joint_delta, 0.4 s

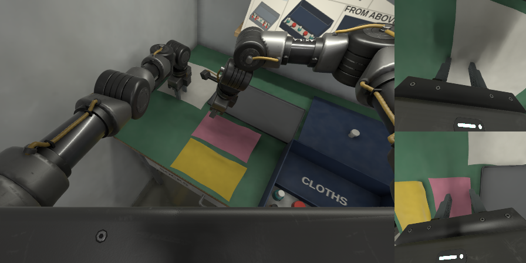R joints 82 18 -97 95 -67 -14 95, 538 -66 87, 15 20 -97, 93 -37 7, 42. L joints 63 -12 -11 15 -21 -78 97, 685 71 13, 0 0 -100, 87 -50 0, 42. Torso joints 771. Base. Head 0 60. Camera 116 0 650, 50 0 -86, 0 -100 0

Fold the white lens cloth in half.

R500500500498500501499500 L505496501484524508479500 B500500500 E501500
